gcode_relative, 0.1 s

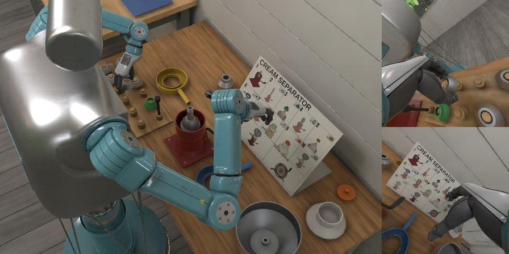R 480 -207 290, 0 0 -100, 100 0 0, 96, tips 15 -12 123, 21 106 124, 4 106 125. L 288 328 99, -1 -1 -100, 87 49 -2, 53, tips 16 -11 124, 21 -79 125, 4 -79 125. Base. Camera -68 -804 1333, 30 53 -80, 86 -51 -1

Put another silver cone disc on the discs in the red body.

T2 G91 G1 X6.0 Y-19.3 Z9.7 A0.0 B0.0 C0.0 S38.4
